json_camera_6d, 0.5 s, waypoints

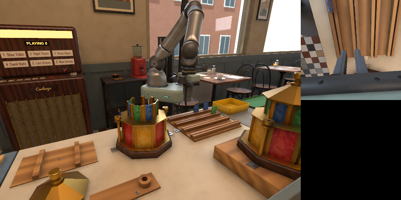R 179 -7 763, 2 95 32, 43 28 -86, 16. Base. Camera 362, -2 -95 -32
{"arm": {"position": [0.179, -0.007, 0.763], "rotation": [0.903, -0.148, 0.402, 0.429, 0.279, -0.859], "gripper": 0.016}, "base": [0.000, 0.000, 0.000]}

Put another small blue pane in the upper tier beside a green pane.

{"arm": {"position": [0.247, 0.007, 0.848], "rotation": [0.901, -0.152, 0.407, 0.434, 0.280, -0.856], "gripper": 0.016}, "base": [0.000, 0.000, 0.000]}
